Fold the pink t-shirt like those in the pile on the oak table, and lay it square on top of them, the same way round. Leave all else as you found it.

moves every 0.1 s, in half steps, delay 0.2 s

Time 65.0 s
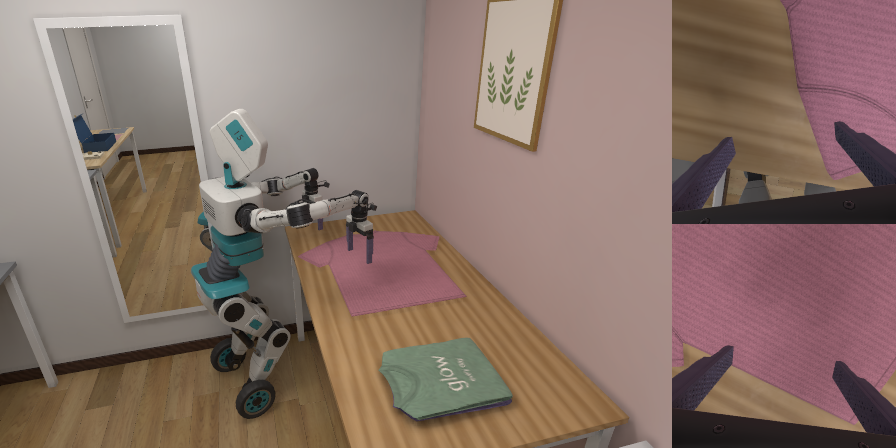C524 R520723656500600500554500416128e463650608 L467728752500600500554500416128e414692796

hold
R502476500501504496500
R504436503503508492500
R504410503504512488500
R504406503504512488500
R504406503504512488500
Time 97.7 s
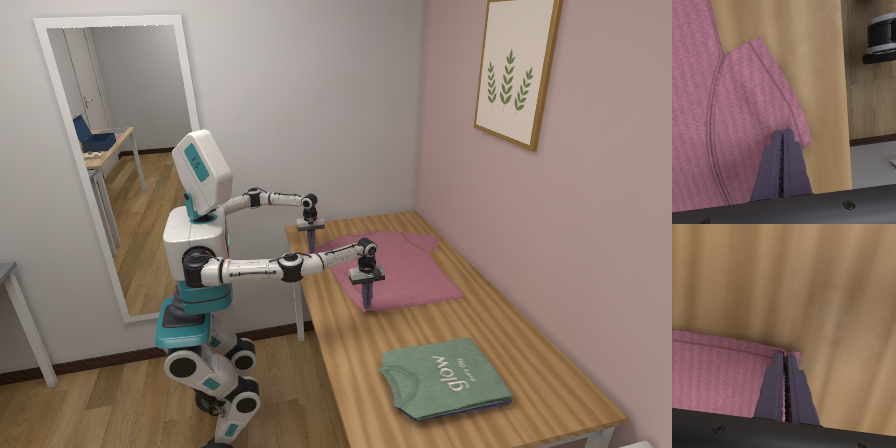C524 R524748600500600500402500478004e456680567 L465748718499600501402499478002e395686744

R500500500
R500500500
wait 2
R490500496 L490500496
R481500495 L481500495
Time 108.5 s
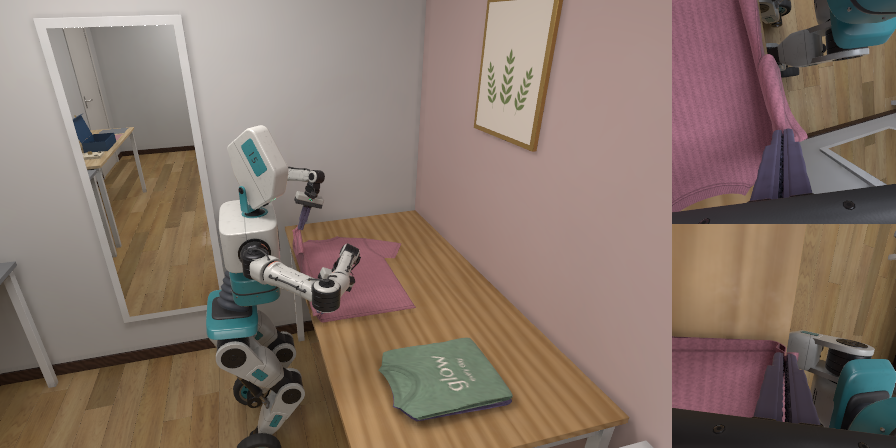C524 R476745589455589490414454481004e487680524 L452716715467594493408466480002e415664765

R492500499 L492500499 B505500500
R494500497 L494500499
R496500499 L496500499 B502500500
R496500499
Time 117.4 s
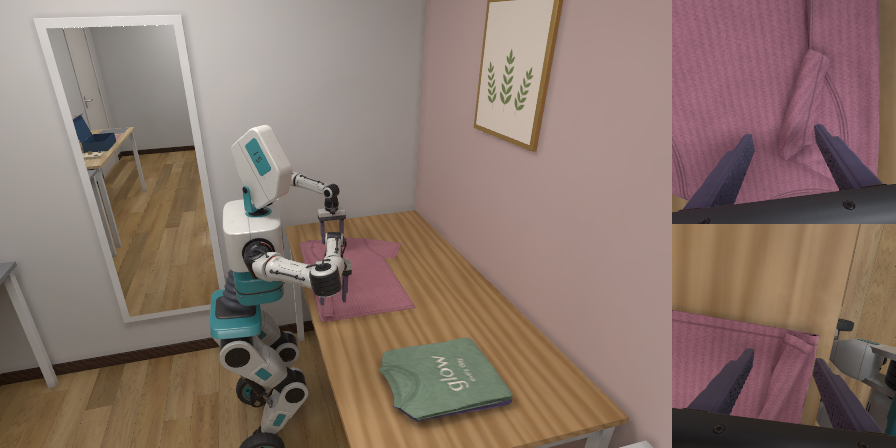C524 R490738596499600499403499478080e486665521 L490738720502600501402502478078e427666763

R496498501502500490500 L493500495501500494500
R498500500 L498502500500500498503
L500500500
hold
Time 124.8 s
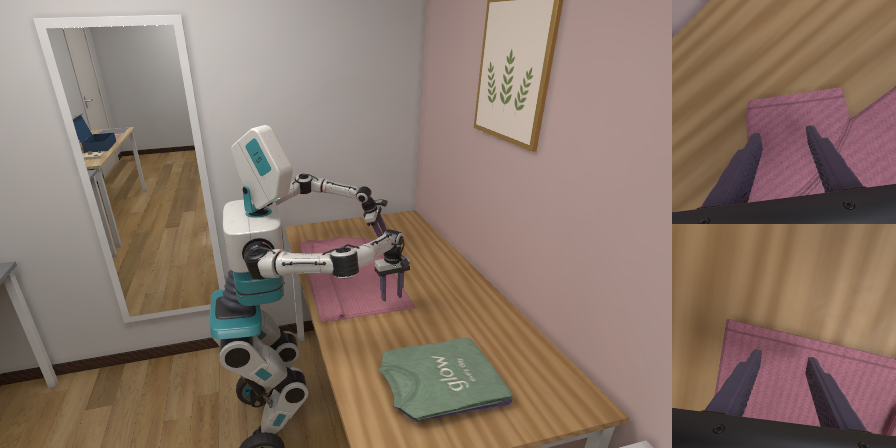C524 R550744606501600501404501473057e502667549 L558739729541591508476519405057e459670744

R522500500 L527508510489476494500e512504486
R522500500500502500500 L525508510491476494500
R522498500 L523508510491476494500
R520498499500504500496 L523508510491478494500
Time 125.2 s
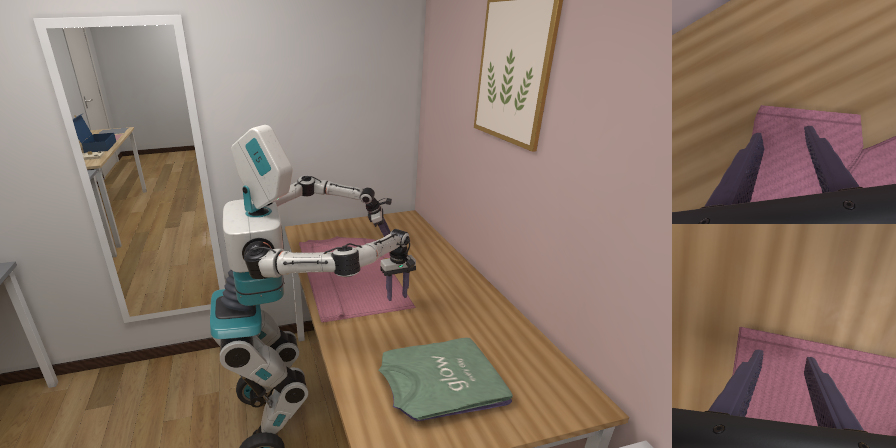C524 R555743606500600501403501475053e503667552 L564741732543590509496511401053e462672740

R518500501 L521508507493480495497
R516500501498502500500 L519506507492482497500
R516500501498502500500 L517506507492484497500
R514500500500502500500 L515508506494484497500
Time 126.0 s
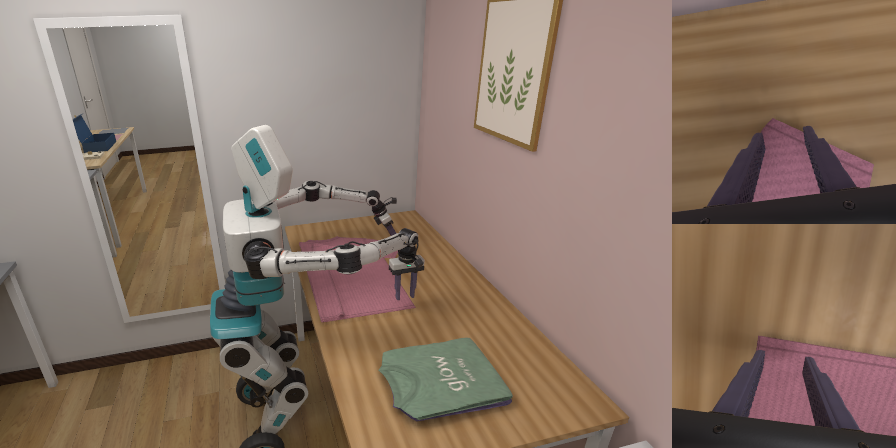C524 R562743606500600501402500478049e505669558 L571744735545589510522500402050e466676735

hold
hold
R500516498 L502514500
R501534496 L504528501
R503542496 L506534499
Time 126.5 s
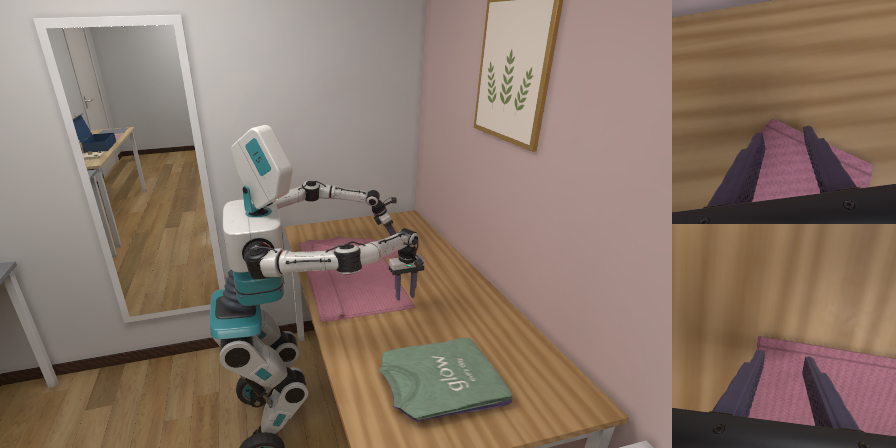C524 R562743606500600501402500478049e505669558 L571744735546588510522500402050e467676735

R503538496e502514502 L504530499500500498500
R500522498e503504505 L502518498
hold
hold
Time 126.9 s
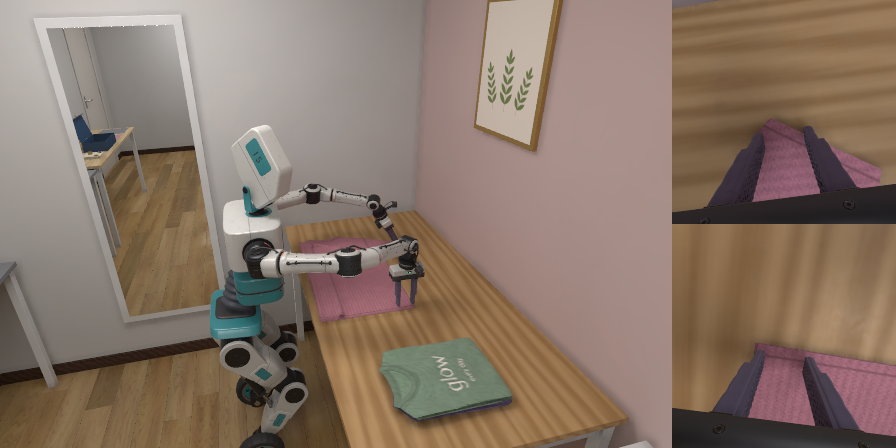C524 R562752605500600500402500478049e505672558 L572750735546588510522500402050e467679734

hold
R500500500
R500504500 L500502500
R500506500 L500504500
R500508500 L500506500
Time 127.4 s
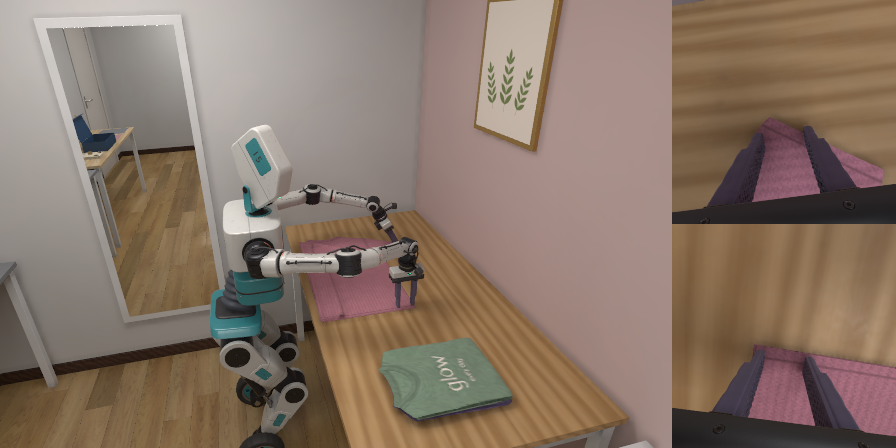C524 R562752605500600500402500478049e505672558 L572751735546588510522500402050e467679734

R500508500 L500504500
R500510500 L500504500
R500510500498500500497
R500508500 L500504500
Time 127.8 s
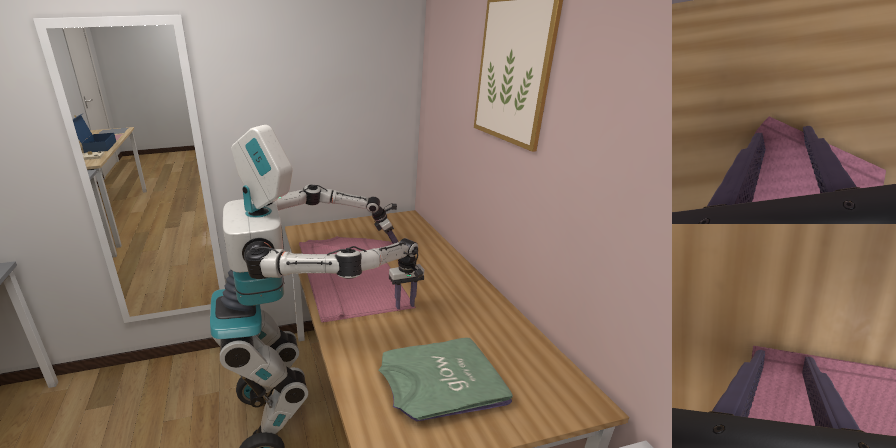C524 R562754605500600501402500478049e505673558 L572752735546588510522500402050e467680734

R500510500 L500506500
R500510500500500500496 L500508500
R500510500500500500495 L500508500500500502493
R498510500 L500510500
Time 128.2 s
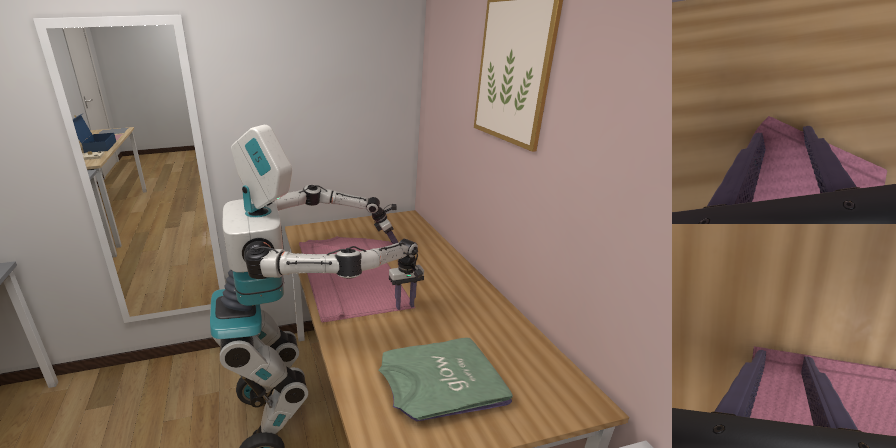C524 R562754605500600500402500478045e505673559 L572752735547588510522500402050e467680734

R496510499502500500493 L500510500500500500490
R494510499 L500510500500500500490
R494510497500500500494 L500510500500500502490
R492510497
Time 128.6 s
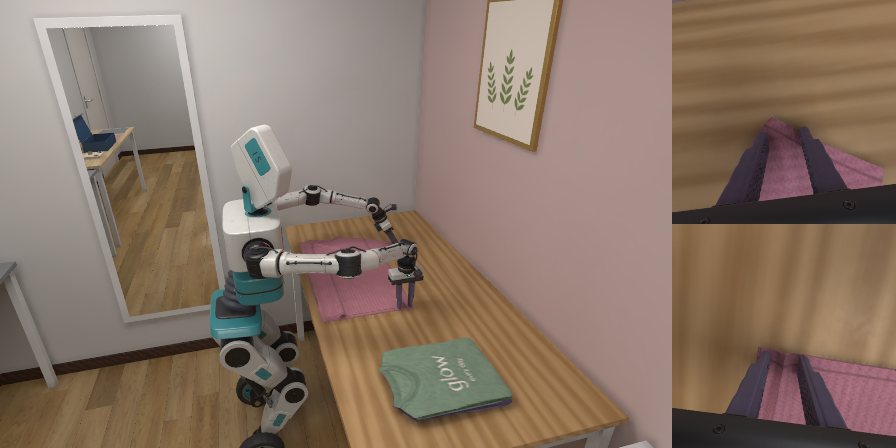C524 R562754605500600500402501478035e505673558 L573752735547588510522500402037e467681734

R492510497500500502494 L500510500500500502494
R492512497500500502500
R492512497500500502494 L500510500500500502493
R490512496
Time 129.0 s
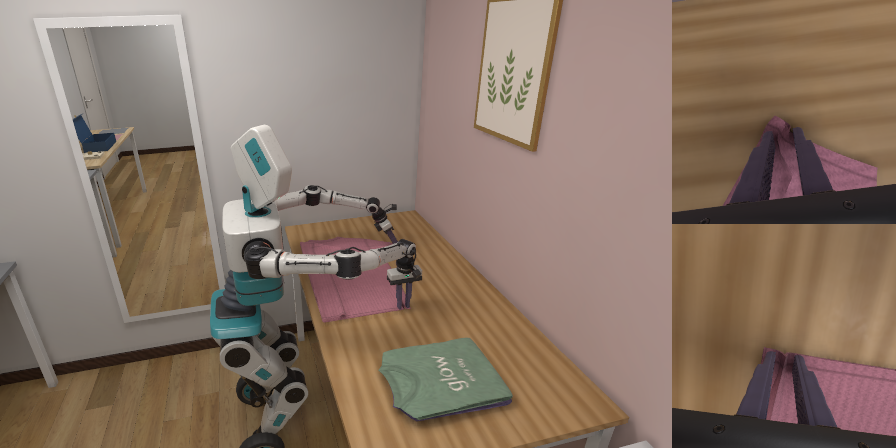C524 R560754605501600500402501478023e505673556 L573752735547588510522500402025e468681733

R492512497500500500494 L500510502500500500494
R490512496
R492510497500500502496 L498510502502500502496
R492510497
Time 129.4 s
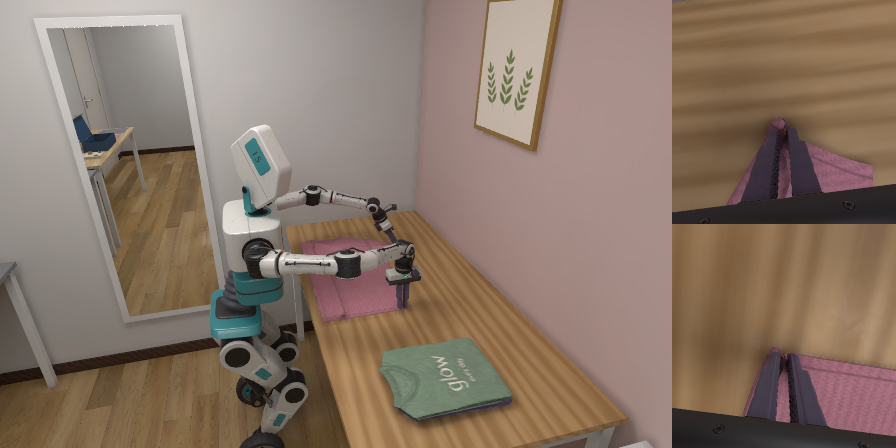C524 R559754605501600500402501478011e504673555 L573752735547588510522500402012e467681734

R493512495 L500510502500500502495
R491512494500500502495
R491512494 L498512502
hold
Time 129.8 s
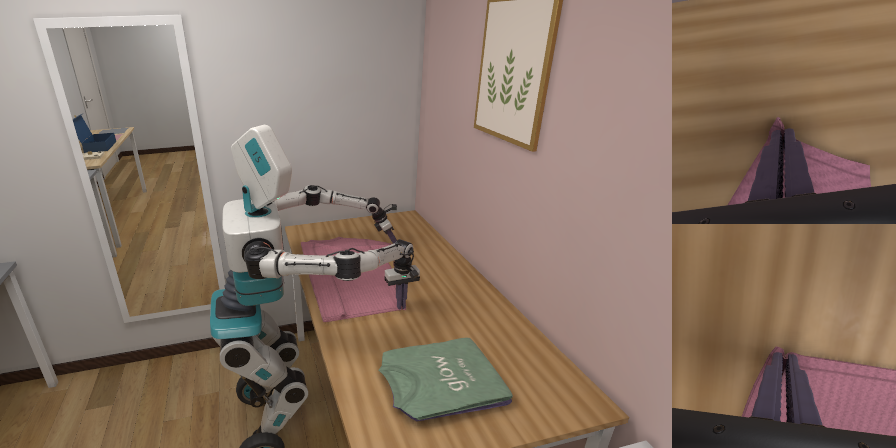C524 R558754605501600500403501478004e504673554 L573752735547588510522500402004e468681734

R496510497
hold
hold
R496512497
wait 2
R498506498500502498500 L498498502
R496500497501502496500 L496484501502500500500
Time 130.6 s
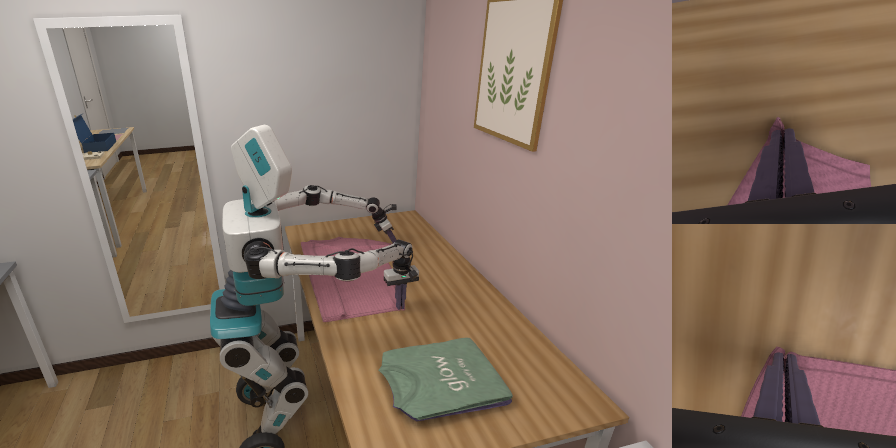C524 R557754605501600500403501478004e504673553 L573752735547588510522500402004e467681734

R496494497501500494500 L494468501503498496500
R496488497501500492500 L492460501501498496500
R496484497502502490500 L490456500501500496500
R496486497502502490500 L488456500501500496500
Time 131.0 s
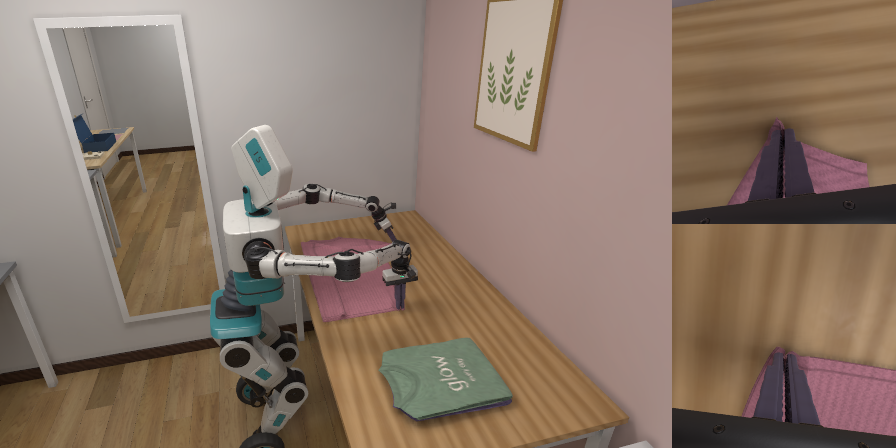C524 R557753604504600501403504478004e503671549 L571748735548587512522501403004e465677737

R496488499502500488500 L484454497501500496500
R494488499502500486500 L482452497501500496500
R492488499502500486500 L476452496501500494500e474468526
R492490497504500486500 L472452496501500494500
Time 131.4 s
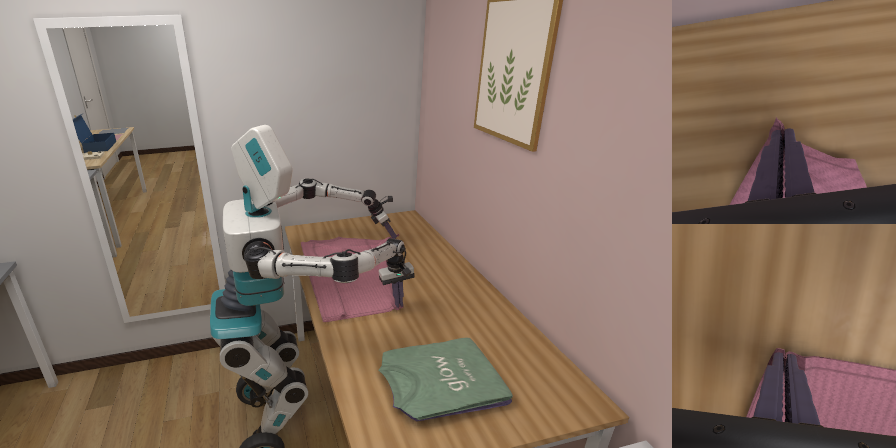C524 R556750604513599502403513479004e501669544 L569738734551585512522500402004e460672742

R490490496504500486500 L467454493501500494500
R488492496502500486500 L465456492501500494500
R488494498502502488500 L460458494501500494500
R488494498504502488500 L457460491501500496500
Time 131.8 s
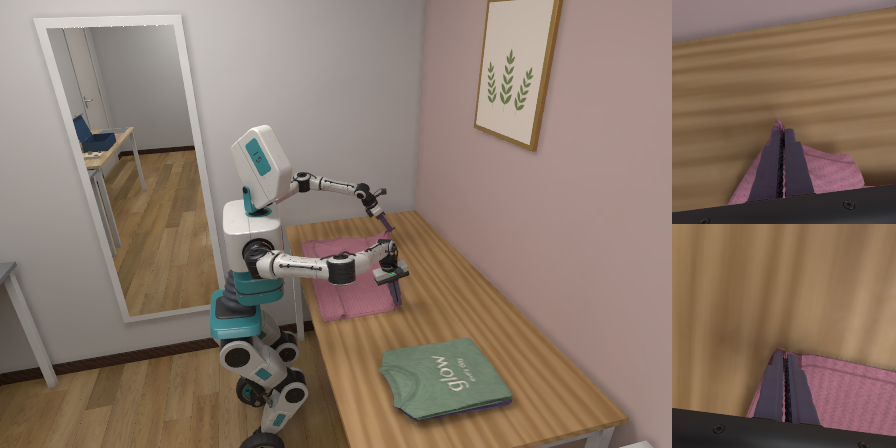C524 R554748603523597505405524479004e497668538 L562727733555583513522500402004e453666749

R488494498504500486500 L455464491501500496500
R488494496502500486500e487494480 L455468491501500494500
R488496498502500488500e488490484 L457474491501500494500
R488496498502500488500 L457476491501500496500
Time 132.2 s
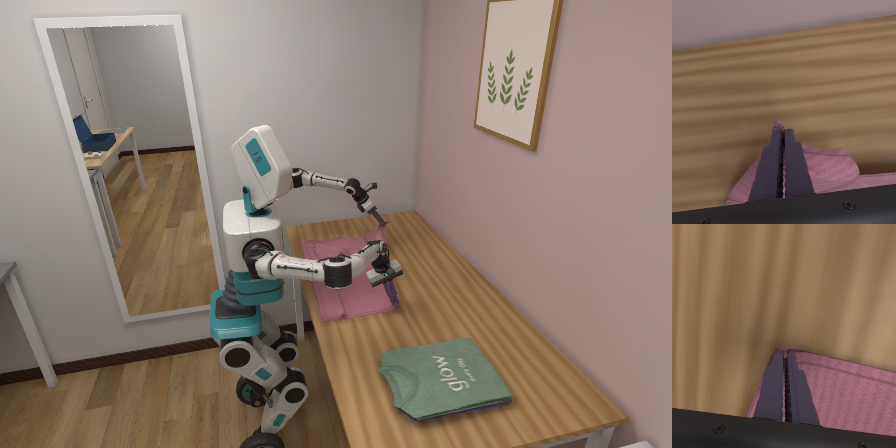C524 R551746603533594507408534480004e495667533 L552719731559580513522500402004e444664755

R488498496502500490500 L459480491501500496500
R488498496504500490500 L461482492503500496500e472488512
R490498498504500490500 L465488492
R492498499501500492500 L471488493500500498500
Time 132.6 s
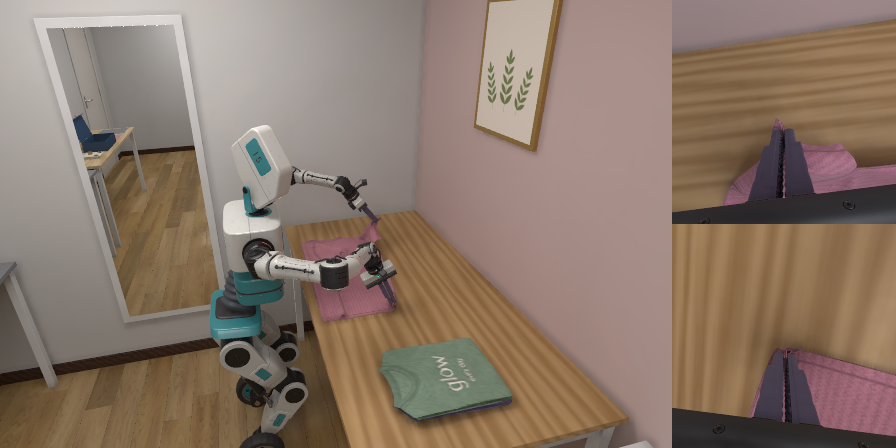C524 R549746602540591508411541481004e492666529 L543714729562577514522500402004e436662759

R494500499 L482494497
hold
hold
hold
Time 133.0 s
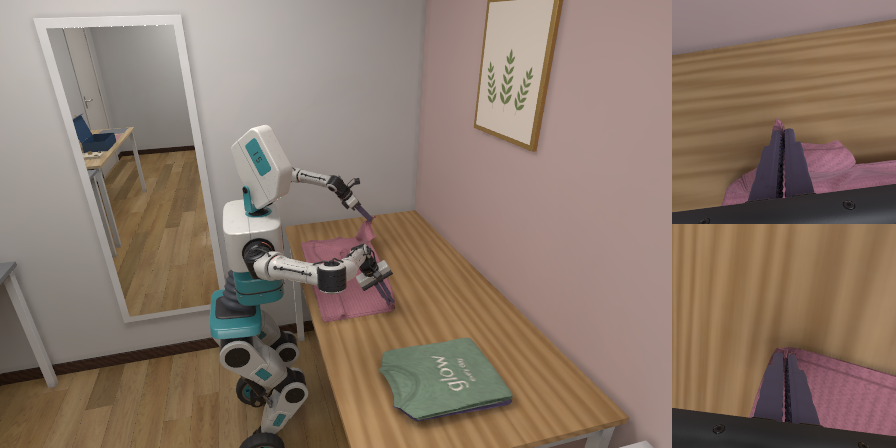C524 R547745602545589509413546481004e491667528 L538712728563576514522500402004e433662760

hold
hold
hold
hold
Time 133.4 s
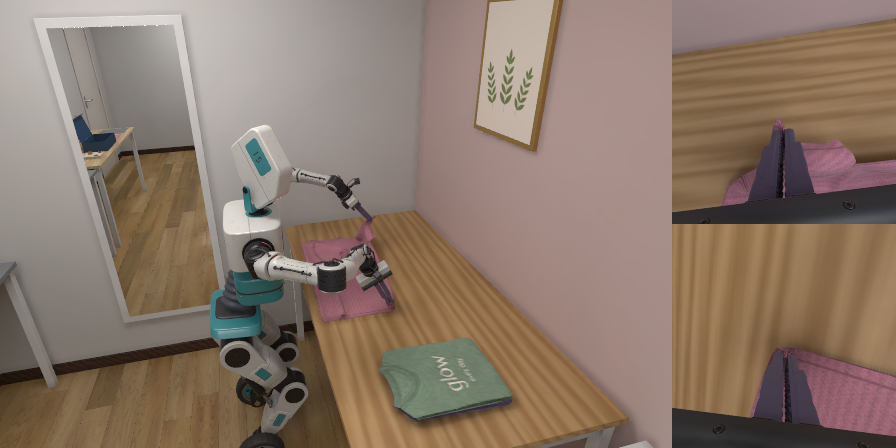C524 R547745602544589509413545481004e491667528 L538712728563576514522500402004e433662760

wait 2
R504500501 B499500500
R506500501 B498500500
R508500501 B496500500
R512500502 B494500500
R514500504 B492500500
R515500504 B491500500
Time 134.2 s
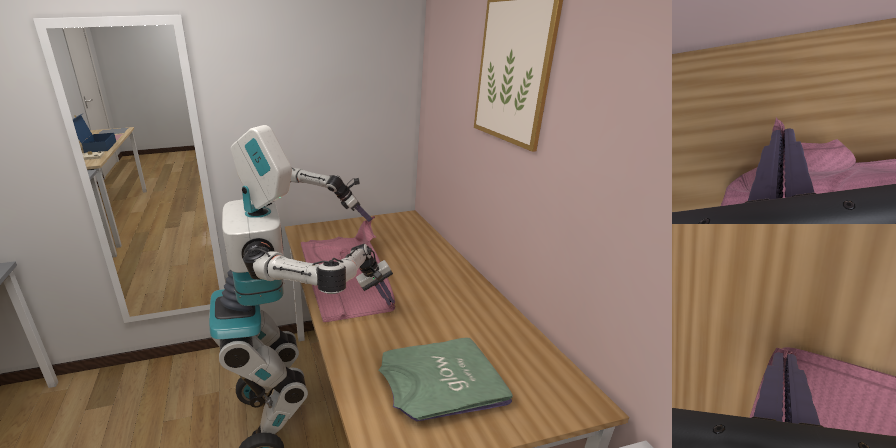C524 R547745602544589509413545481004e490667528 L537712728563576514522500402004e432662760

R519500505 B490500500
R524498504 B489500500
R526498504 B487500500
R525500506 B486500500
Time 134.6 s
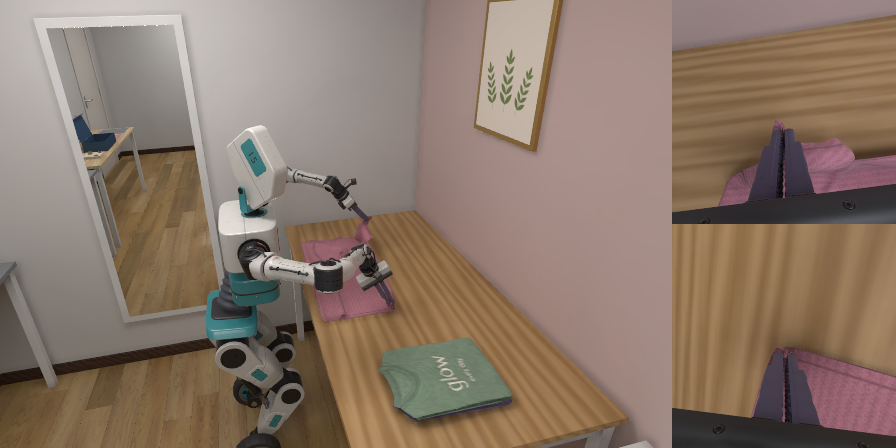C524 R547746602544589509413545481004e487667529 L533712727563576514522500402004e427662759

R527500506500500498500 B486500500
R530500505 B485500500
R529500507 B484500500
R531498507e511498520 B484500500
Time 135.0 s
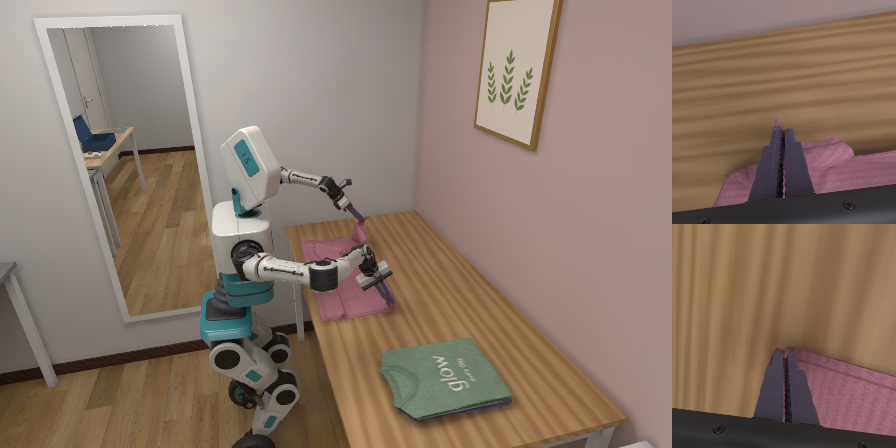C524 R547745602545589509413546481004e483668531 L527712726563576514522500402004e421662757

R531498507e509496518 B484500500
R531500507e509498518 B484500500
R531500507 B484500500
R531500507 B484500500
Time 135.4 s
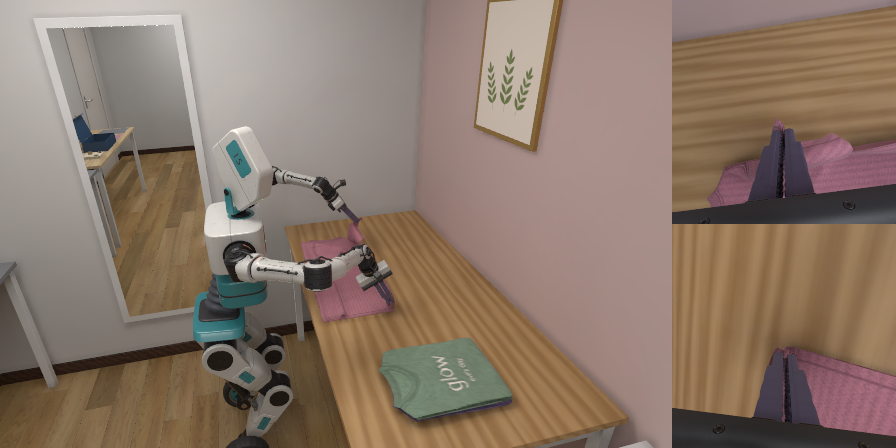C524 R547745602544589509413545481004e479667533 L520712724563576514522500402004e414662756

R529500507 B484500500
R528500504 B485500500
R526500504 B487500500
R525500506 B488500500
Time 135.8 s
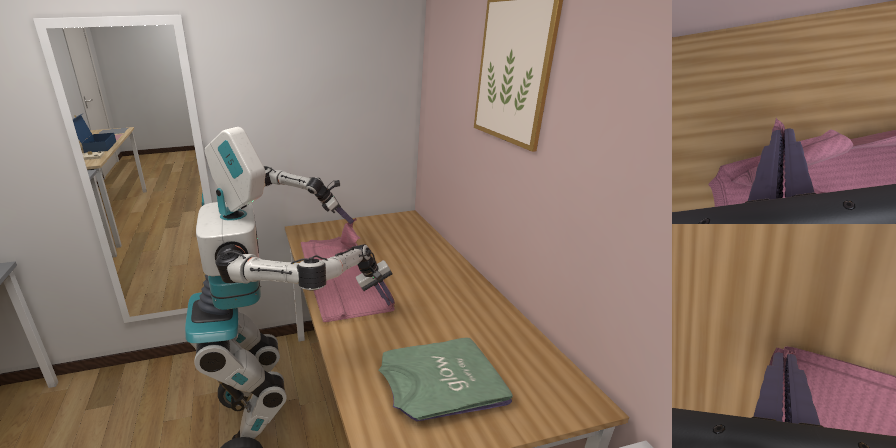C524 R547745602545589509413546481004e474669536 L513712723563576514522500402004e408662754

R524500504 B488500500
R520500503 B489500500
R515500504 B491500500
R514500504 B493500500
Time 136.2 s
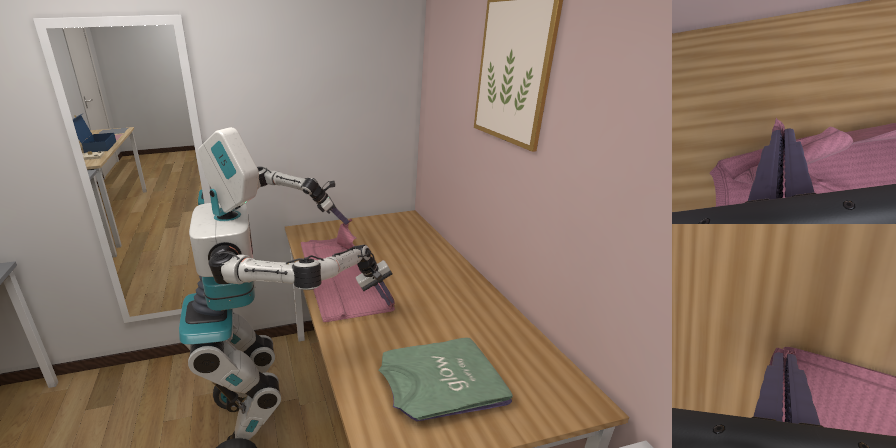C524 R547745602545589509413546481004e470670538 L508712721563576514522500402004e402662753

R512500502 B494500500
R510500502 B495500500
R506500501
hold
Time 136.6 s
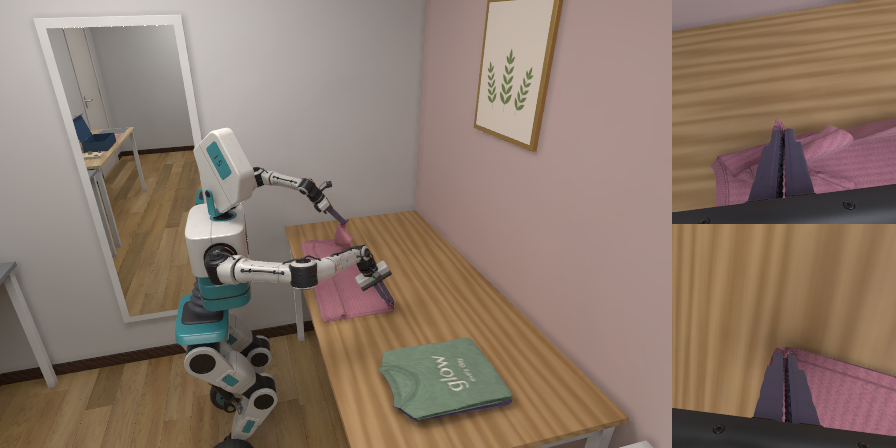C524 R546745602545589510413546481004e468670540 L505712721563576514522500402004e400662753

hold
hold
hold
R500500500
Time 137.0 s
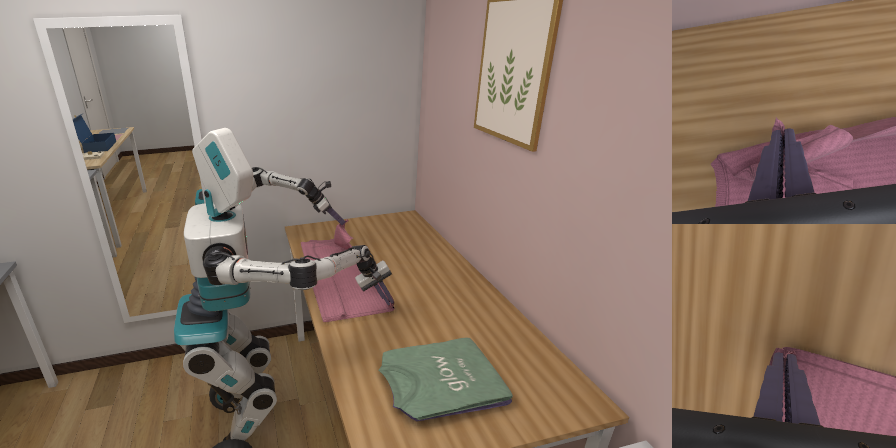C524 R547746602545589510413546481004e468670540 L505712721563576514522500402004e400662753

hold
L498500500
R498498500501500496500 L490502496501500496500
R494496499501500492500 L479504495502500490500
R492494497502500490500 L471508493502500488500
R492492499504500490500 L467510491502500486500
R492494499504500488500 L465512490504500485500
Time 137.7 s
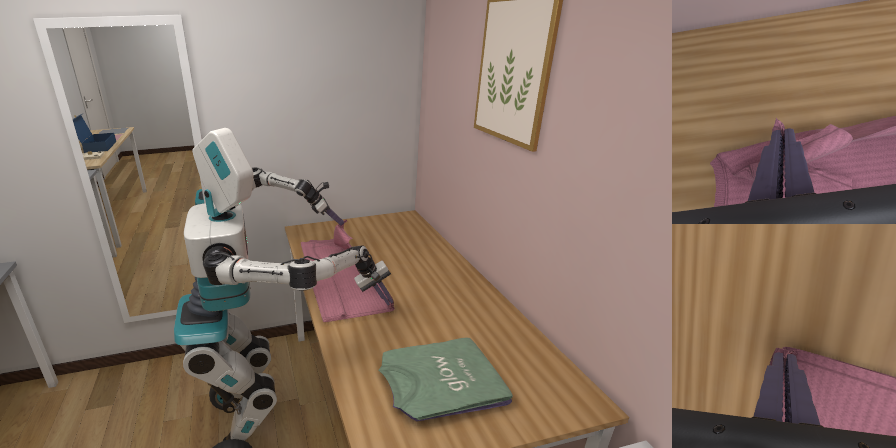C524 R546745602548587510415549481004e467670537 L501713720567573515522500402004e395664755

R490496498502498486500 L463514490504500485500
R488498496502498486500 L461520490502500486500
R488500496504500486500 L459526489502500490500
R488502496504500486500 L457532491501500492500
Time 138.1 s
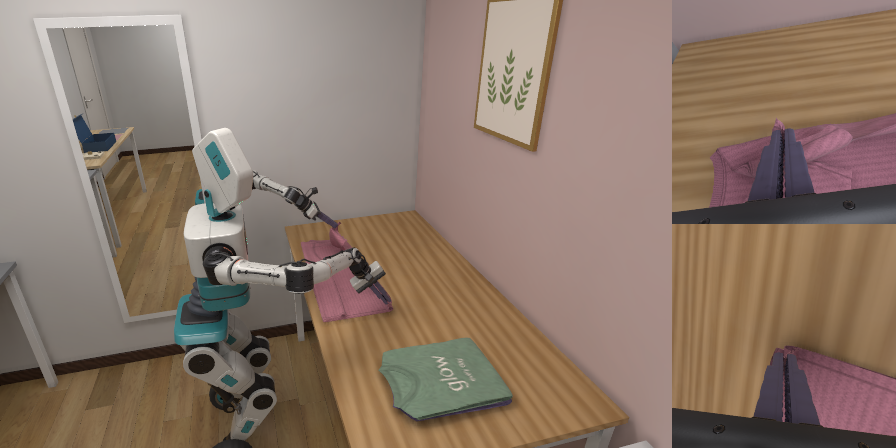C524 R544744602556582512420557482004e465670532 L494715718574565517522500402004e388669758

R488504498502500486500 L457536491501500494500
R488504498502500486500 L460540494501500494500
R488506498502500486500 L464542494501498494500
R490506496502500486500 L469542493501500494500
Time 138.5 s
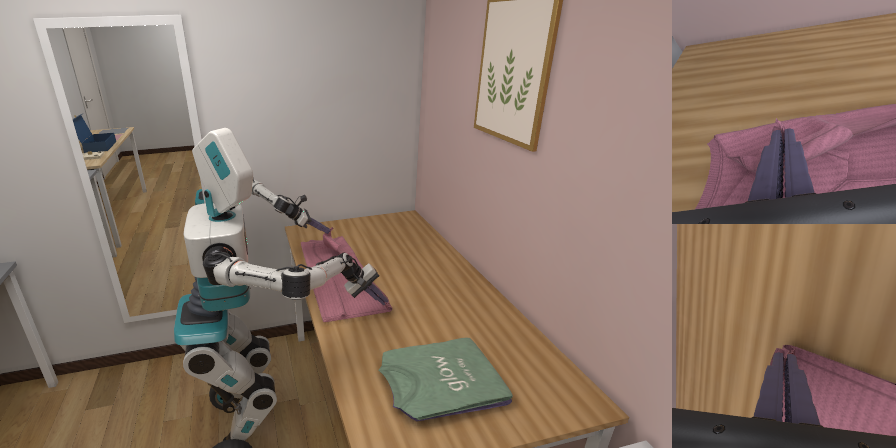C524 R541744601564576515426565483004e463672527 L484723715578560517522500402004e381674760

R492506497504500486500e491528482 L473542494503500494500e489514504
R494506499504500486500e491534482 L476542496503500494500e498512502
R496506499502500486500 L482542497501500496500
R496508499502500488500e490540488 L486542498501500496500
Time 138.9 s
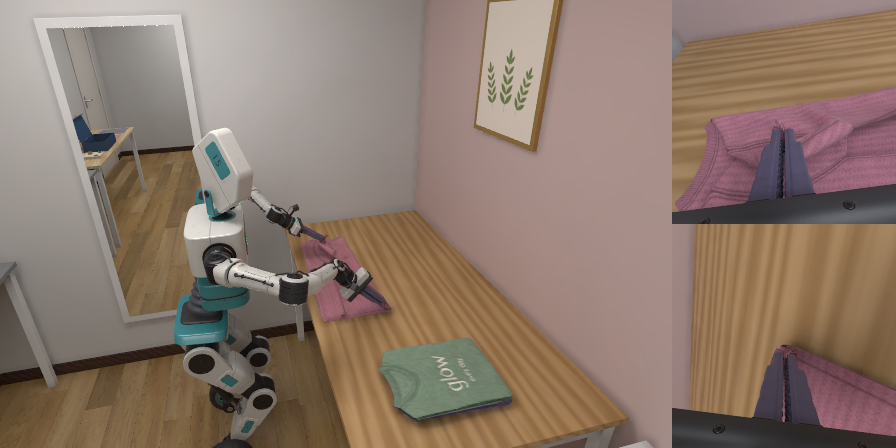C524 R539746600571569516433573485004e461678524 L478732714581556518522500402004e379678760

R496508499504500490500e486548484 L488538498501500494500
R498508498504500490500e487548490 L490536496
R500508500502500490500e489540492 L494534499501500496500
R500508500502500490500e490536496 L496530501
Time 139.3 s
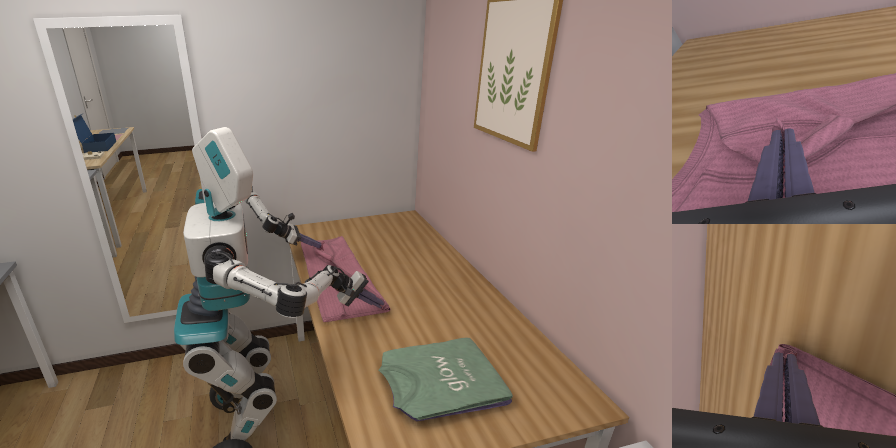C524 R538747600576562518439578486004e459687521 L475741713583552518522500402004e379681760

R500508498501502492500e491530494 L498526502500498498500
Re494518497 L498516500500498498500
R500502500500500498500
hold
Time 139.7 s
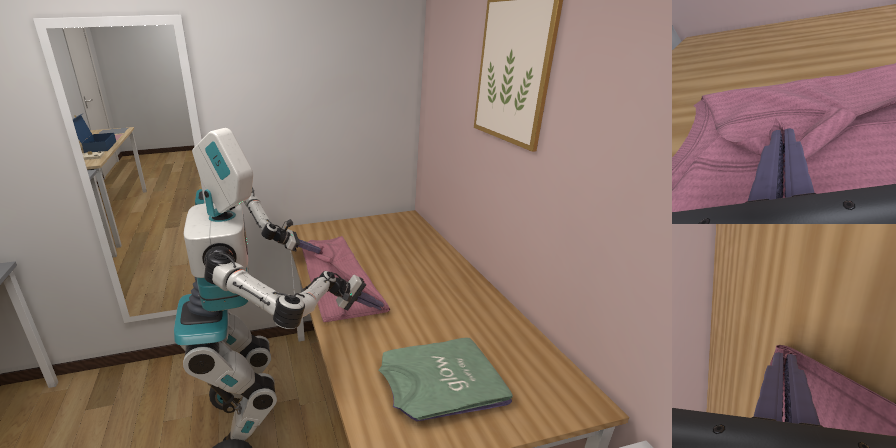C524 R538749600580558518444582487004e457693520 L474747713584550519522500403004e381684760

hold
hold
hold
hold
L502492500
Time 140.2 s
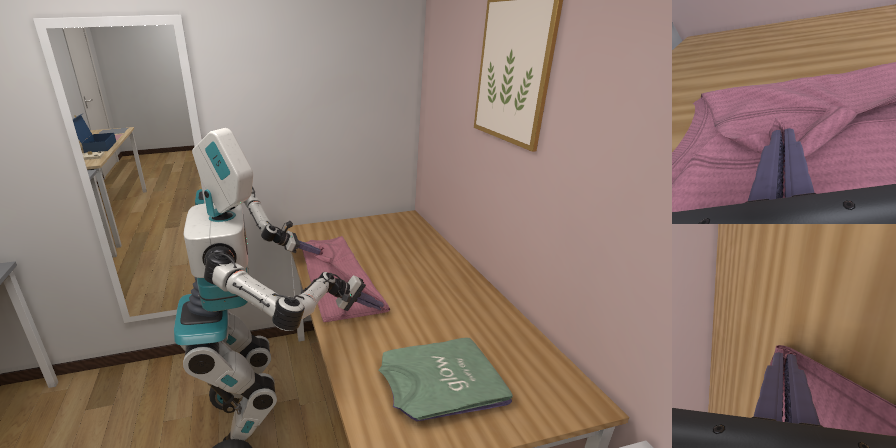C524 R538749600580557518444582487004e457693520 L474747713584550519522500403004e381684760

L506482501
L508476501502500502500
L510476502
L512474502500500502500
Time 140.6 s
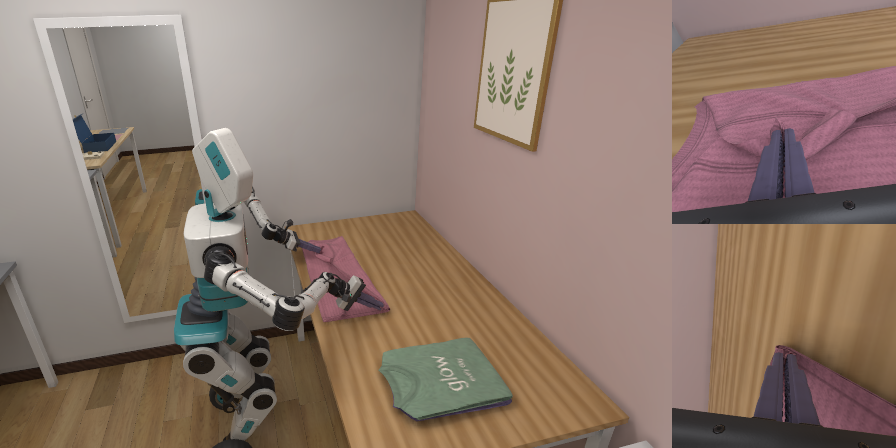C524 R538749600580557518444582487004e457693520 L475744714584551519522500403004e381683760

L514472502
L516472503500502502500
L515472504
L519470505
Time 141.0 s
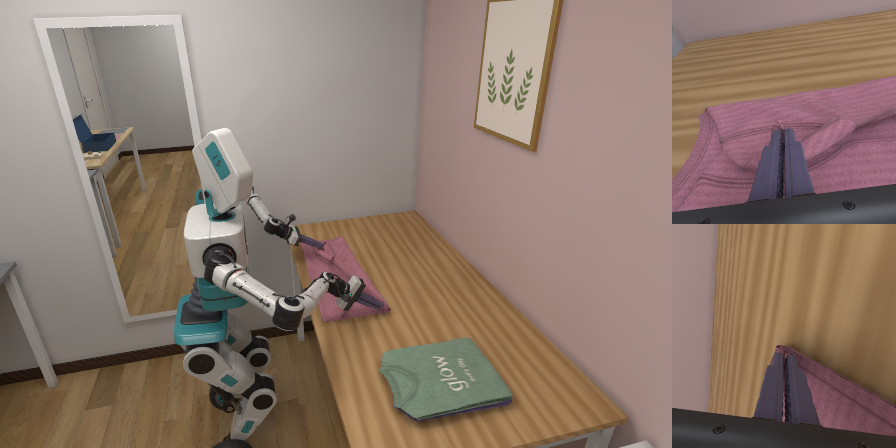C524 R538749600580557518444582487004e457693520 L478738714583552519522500402004e380680760

L521468505500500502500
L523468506499500504500
L527466506499500506500e515474496
L533464507499500506500
